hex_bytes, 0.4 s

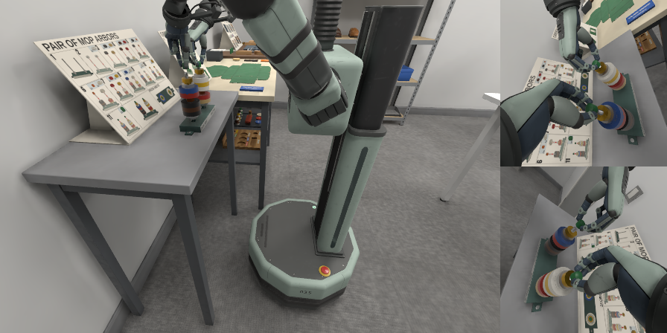R -173 146 820, 0 100 0, -66 0 -75, 11, tips 11 26 104, 20 50 105, 5 51 105, -8 36 47. L -188 130 703, 0 100 0, 48 1 -88, 11, tips 13 -26 104, 20 -51 106, 5 -49 104, -8 -36 47. Base. Camera 1150, 0 57 82, 100 0 0

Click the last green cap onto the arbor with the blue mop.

800800800800800800FFF8008008008008008008008008008008008007F180688E800800800FFF800800800800800800800800800800800800800800800
